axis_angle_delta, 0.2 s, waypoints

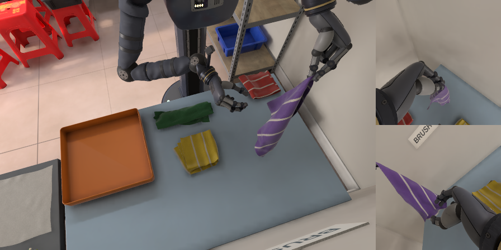R 468 28 196, 51 84 -19, 85 -52 0, 34, tips 15 23 124, 24 71 125, 7 71 125, -10 40 66, -22 39 60. L 578 116 425, 42 -42 -80, -51 -84 17, 0, tips 16 -42 126, 25 -50 126, 7 -47 126, -10 -43 56, -22 -42 51. Base. Camera 829 -262 847, -44 10 -89, 28 96 -3

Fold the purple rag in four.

right position: -0.6 2.2 0.1; rotation: -0.27 0.21 -0.94 5.3; gripper: 3.3; thumb: 0.0 0.0 0.0; middle: 0.0 0.0 0.0; ring: 0.0 0.0 0.0; little: 0.1 0.0 -0.1
left position: 0.0 0.0 0.0; thumb: 0.0 -1.8 -0.6; index: -0.4 1.0 -0.4; middle: -0.2 0.8 -0.4; ring: 0.0 0.0 0.0; little: 0.0 0.0 0.0
base: 0.0 0.0 0.0
